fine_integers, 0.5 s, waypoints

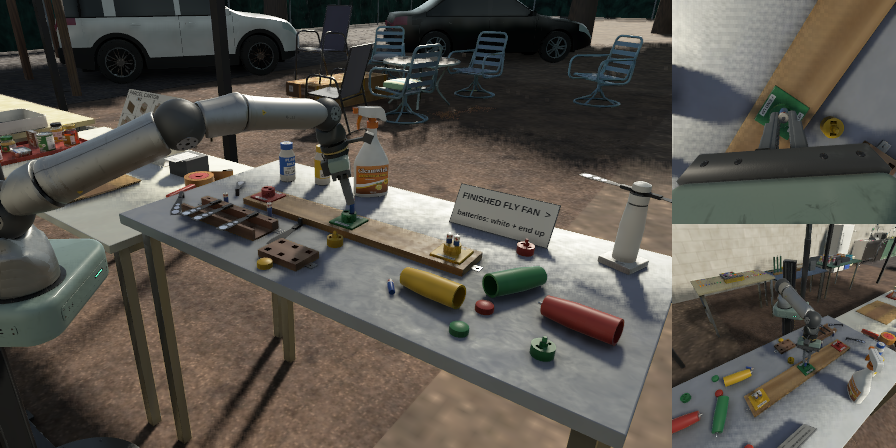R 726 300 87, 27 0 -96, -1 -100 0, 12. Base. Camera 683 -922 566, 1 91 -41, 100 -1 0
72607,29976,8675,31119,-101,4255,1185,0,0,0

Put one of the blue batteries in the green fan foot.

72654,29955,8505,31095,-95,4405,870,2,0,6
